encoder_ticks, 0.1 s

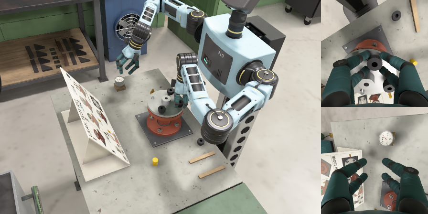R joints 85 82 -85 137 -111 80 54, 419 -285 170, 37 -5 -93, -93 -5 -37, 31, tips 18 -23 131, 19 23 131, -19 24 131, -19 -24 131. L joints 84 25 -82 130 -91 98 168, 281 25 176, 0 0 -100, 46 89 0, 20, tips 18 18 131, 19 -18 131, -19 -19 131, -19 18 131. Torso joints 751. Base. Camera 817 791 1073, -35 -61 -71, -90 44 6
3013,2985,1076,3606,787,2958,2665,31,18,-23,131,19,23,131,-19,24,131,-19,-24,131,3003,2329,1117,3531,1015,3160,3956,20,18,18,131,19,-18,131,-19,-19,131,-19,18,131,751,0,0,2048

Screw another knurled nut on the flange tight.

3013,2985,1076,3606,787,2958,2665,31,19,-23,131,19,23,131,-19,24,131,-19,-24,131,3002,2329,1117,3528,1016,3160,3963,20,18,19,131,19,-18,131,-19,-18,131,-19,18,131,751,0,0,2048
